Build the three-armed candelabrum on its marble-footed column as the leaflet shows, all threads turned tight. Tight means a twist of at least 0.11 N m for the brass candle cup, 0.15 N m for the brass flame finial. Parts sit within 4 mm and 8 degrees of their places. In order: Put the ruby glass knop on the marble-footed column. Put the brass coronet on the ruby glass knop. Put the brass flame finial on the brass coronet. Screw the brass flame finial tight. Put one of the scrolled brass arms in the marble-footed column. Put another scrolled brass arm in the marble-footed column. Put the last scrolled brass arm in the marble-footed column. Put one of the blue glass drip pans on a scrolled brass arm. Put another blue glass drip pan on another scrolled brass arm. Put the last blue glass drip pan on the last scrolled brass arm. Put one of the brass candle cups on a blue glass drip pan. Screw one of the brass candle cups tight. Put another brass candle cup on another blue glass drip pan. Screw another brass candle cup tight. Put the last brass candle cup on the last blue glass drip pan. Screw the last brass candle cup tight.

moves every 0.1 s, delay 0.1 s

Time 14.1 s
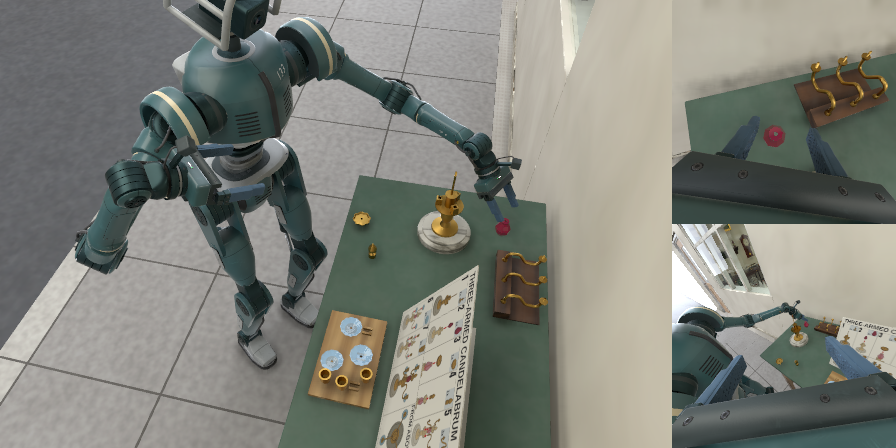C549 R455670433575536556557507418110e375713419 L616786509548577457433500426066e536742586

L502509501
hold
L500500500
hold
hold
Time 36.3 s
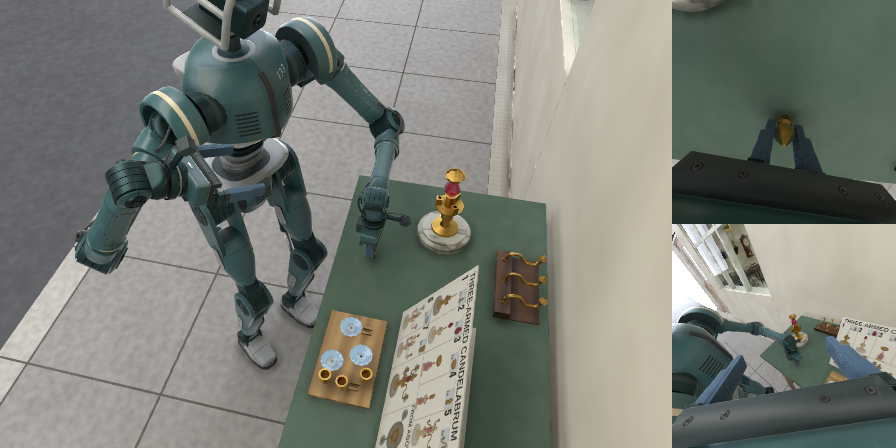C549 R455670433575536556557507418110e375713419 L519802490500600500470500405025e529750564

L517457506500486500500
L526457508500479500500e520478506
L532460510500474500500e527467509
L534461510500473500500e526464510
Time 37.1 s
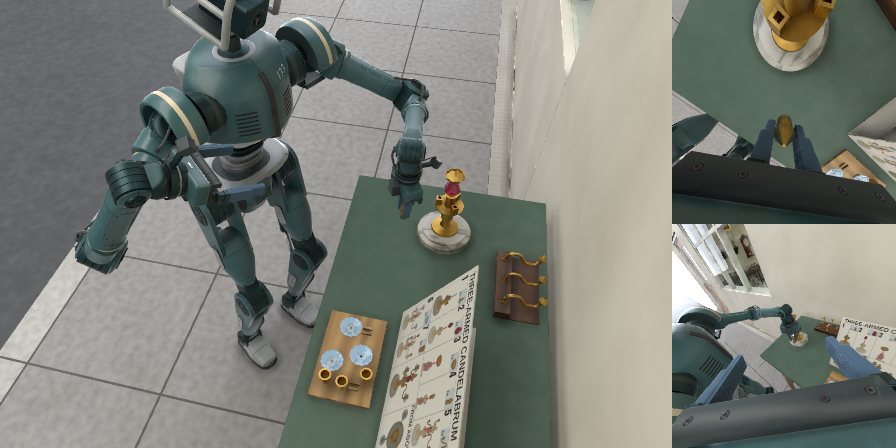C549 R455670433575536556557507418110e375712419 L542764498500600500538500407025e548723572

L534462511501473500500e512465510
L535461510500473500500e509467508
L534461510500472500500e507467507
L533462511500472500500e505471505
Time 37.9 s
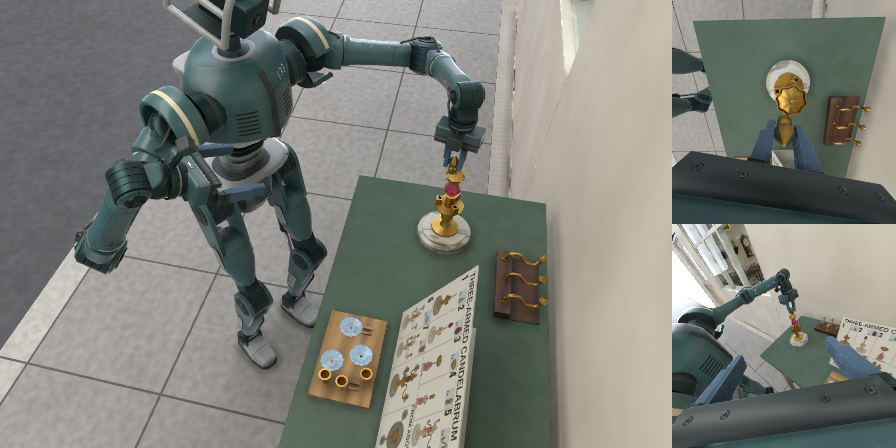C549 R455670434575536556557507418110e375712419 L570735507499600500592501460025e553700578

L504501501500499499500
hold
hold
L499503505
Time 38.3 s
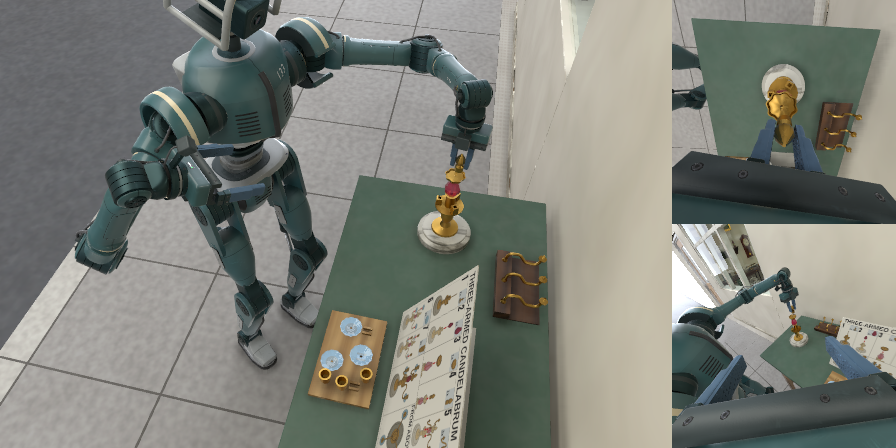C549 R455670433575536556557507418110e375712419 L573736508500600500592500462025e553700578

L499506510499500500500
L499507509
L499506505
L499504501
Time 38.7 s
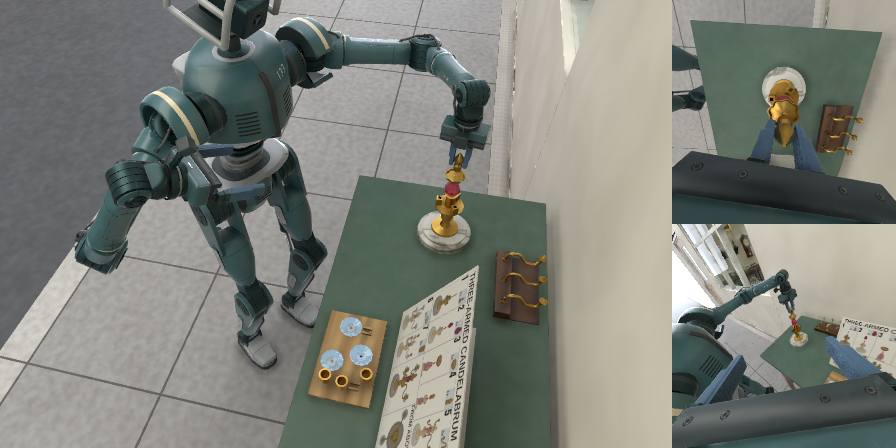C549 R455670434575536556557507418110e375712419 L572738511500600499593500462025e552701582

hold
hold
hold
L500500500
L500502500
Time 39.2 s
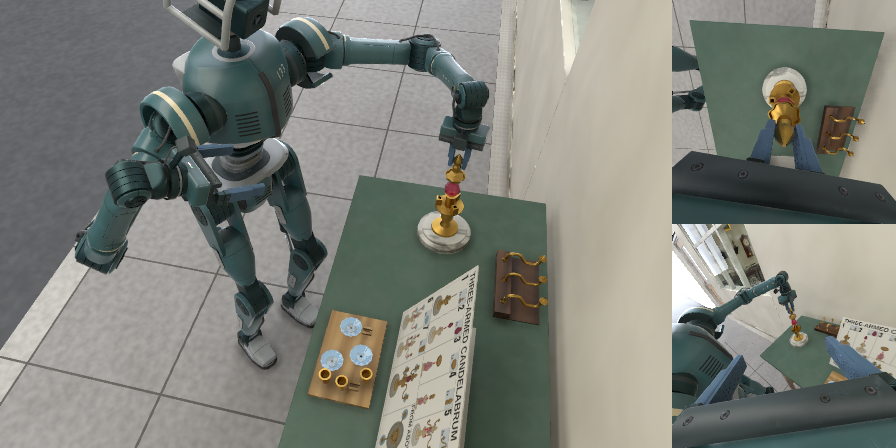C549 R455670433575536556557507418110e375712419 L572739511500600499592500462025e552702582

L500504500
L500505500
L500505500
L500505500
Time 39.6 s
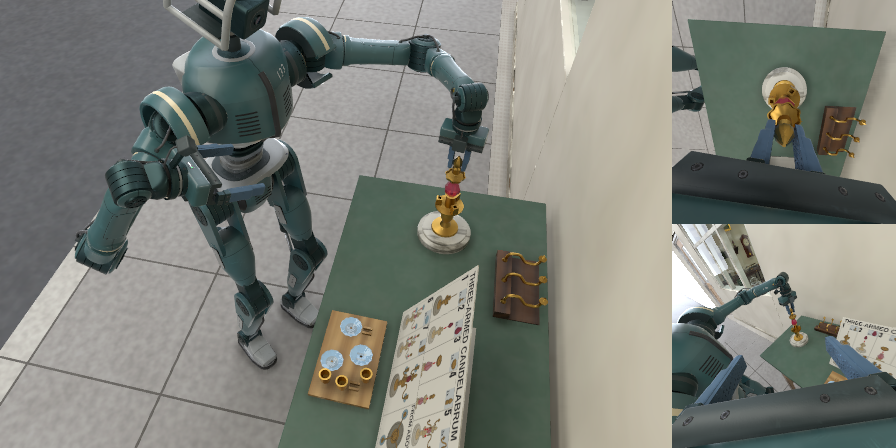C549 R455670433575536556557507418110e375712419 L572741511500600499592500462025e552702582

L500504500
L500504500
L500503500
hold
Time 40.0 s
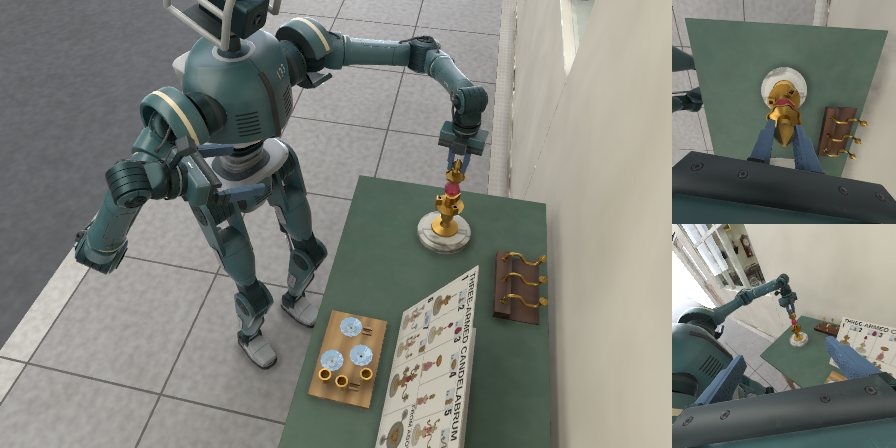C549 R455670433575536556557507418110e375712419 L572743511500600499593500462025e552703582

L499500500
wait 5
L499500500500516500500
L499500500500533500500
L499500500500544500500
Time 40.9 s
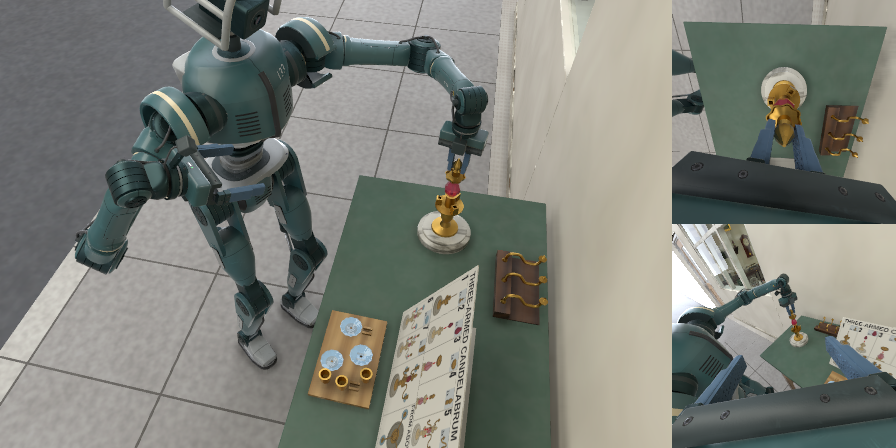C549 R455670433575536556557507418110e375712419 L572743511500600499588499453025e552703582

L499499500500550500500
L499499500500552499500
L500499500499553499500
L500499500499553500500
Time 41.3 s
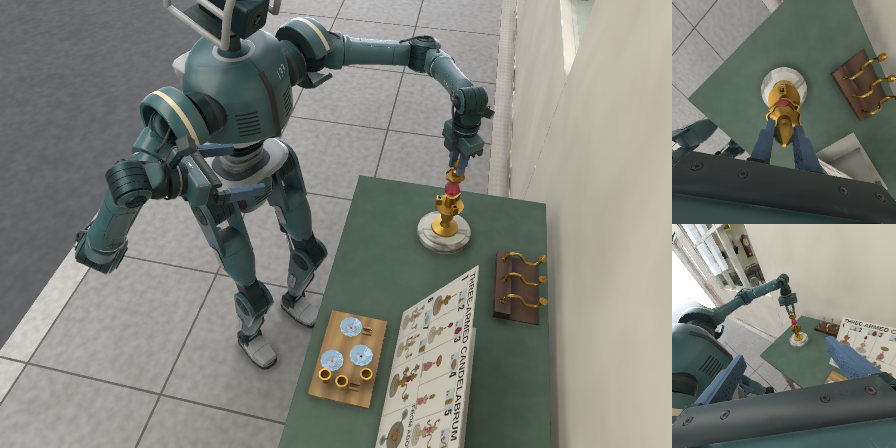C549 R455670434575536556557507418110e375712419 L572743512500600499526499403025e552703583

L500499500499553500500
L500499500499553499500
L500499500499553499500
L500499499500553500500
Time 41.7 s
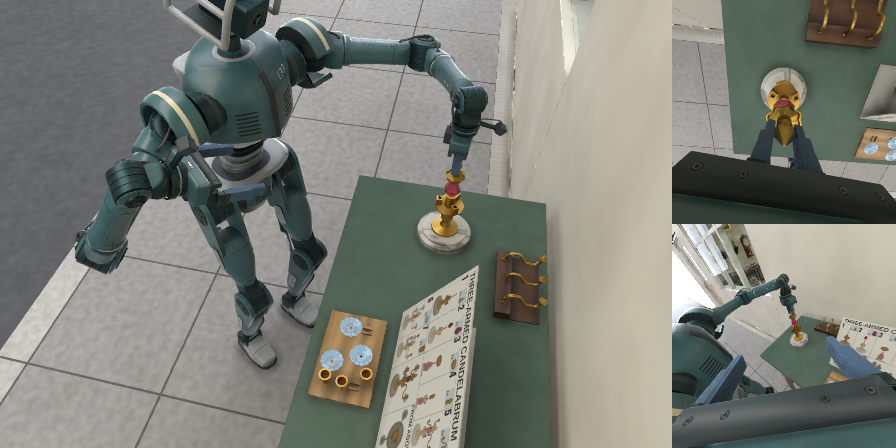C549 R455670434575536556557507418110e375712419 L572743512500600499448499415025e552702583

L500499499500553500500
L500499499499553500500
L500499499499553499500
L500499499499553499500
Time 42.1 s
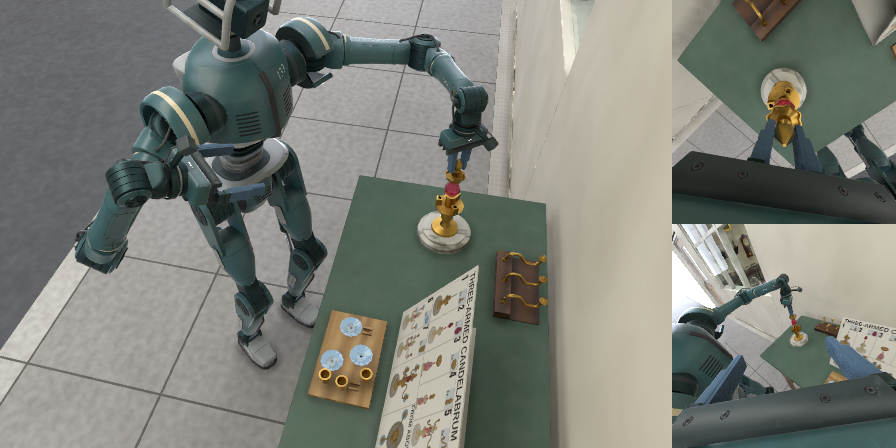C549 R455670434575536556557507418110e375712419 L572743512500600499402500479025e552702583

L499499498500554500500
L499499498500554499500
L499499498499553499500
L499499498499553500500
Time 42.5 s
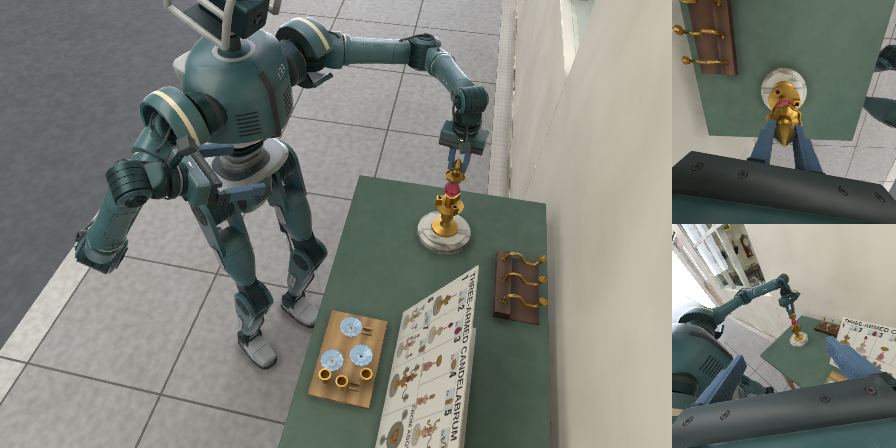C549 R455670434575536556557507418110e375712419 L573743512500600499417501556025e552702583

L499499498500553500500
L498499498500553500500
L498499498499554500500
L498499499499554500500e500496502
